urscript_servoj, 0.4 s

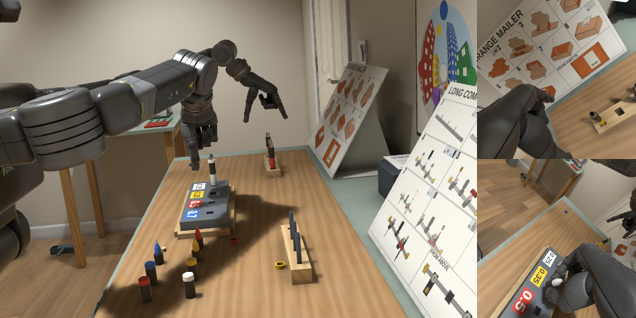R joints 101 28 -85 89 117 -68 -37, 468 1 126, -1 0 -100, -11 99 0, 5, tips 15 32 124, 16 59 125, 7 45 65, -10 42 57, -22 41 52. L joints 97 53 -74 67 76 -70 13, 644 418 139, 0 0 -100, -100 0 0, 71, tips 16 12 123, 16 -104 124, 6 -44 74, -10 -40 66, -22 -39 60. Torso joints 232. Base. Camera 581 -996 371, -2 97 -24, 100 0 -10
servoj([1.7660, 0.4837, -1.4784, 1.5583, 2.0377, -1.1781, -0.6500]) # right
rq_move(243) # right
set_thumb([0.015, 0.032, 0.124]) # right
set_index([0.016, 0.059, 0.125]) # right
set_middle([0.007, 0.045, 0.065]) # right
set_ring([-0.010, 0.042, 0.057]) # right
set_little([-0.022, 0.041, 0.052]) # right
servoj([1.6869, 0.9331, -1.2909, 1.1639, 1.3215, -1.2145, 0.2190]) # left
rq_move(66) # left
set_thumb([0.016, 0.012, 0.123]) # left
set_index([0.016, -0.104, 0.124]) # left
set_middle([0.006, -0.044, 0.074]) # left
set_ring([-0.010, -0.040, 0.066]) # left
set_little([-0.022, -0.039, 0.060]) # left
set_torso([0.232])
set_base([0.000, 0.000, 0.0000])

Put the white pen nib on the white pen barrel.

servoj([1.7613, 0.0877, -1.4232, 0.9961, 2.1892, -1.5580, -1.2566]) # right
rq_move(255) # right
set_thumb([0.016, 0.039, 0.122]) # right
set_index([0.017, 0.052, 0.123]) # right
set_little([-0.021, 0.041, 0.052]) # right
servoj([1.6865, 0.9337, -1.2910, 1.1662, 1.3216, -1.2147, 0.2204]) # left
rq_move(65) # left
set_thumb([0.015, 0.012, 0.123]) # left
set_index([0.015, -0.105, 0.124]) # left
set_little([-0.021, -0.039, 0.059]) # left
set_base([0.000, 0.000, 0.0001])
